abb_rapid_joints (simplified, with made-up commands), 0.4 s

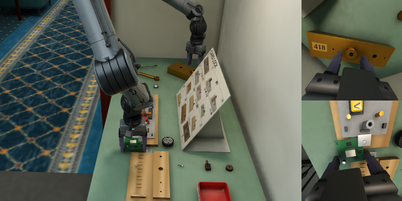R joints 28 35 -100 88 -31 -44 25, 191 -168 22, 0 0 -100, 99 10 0, 76. L joints 32 33 -37 40 -57 -35 -66, 480 428 92, 0 0 -100, -77 64 0, 55. Torso joints 741. Base. Camera 262 -1110 849, -1 84 -54, 100 2 2
T_ROB_R: MoveAbsJ [27.5,35.5,-99.6,87.9,-31.0,-44.5,25.5], v10, fine, tool0;
T_ROB_R: g_MoveTo 75.6;
T_ROB_L: MoveAbsJ [32.5,33.2,-37.0,39.9,-57.0,-34.6,-66.2], v10, fine, tool0;
T_ROB_L: g_MoveTo 54.6;
Set_torso [741.0];
Set_base [0.0,0.0,0.0];

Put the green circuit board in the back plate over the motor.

T_ROB_R: MoveAbsJ [27.4,35.5,-99.4,88.0,-30.9,-44.7,25.9], v10, fine, tool0;
T_ROB_R: g_MoveTo 56.6;
Set_base [0.2,0.0,0.0];
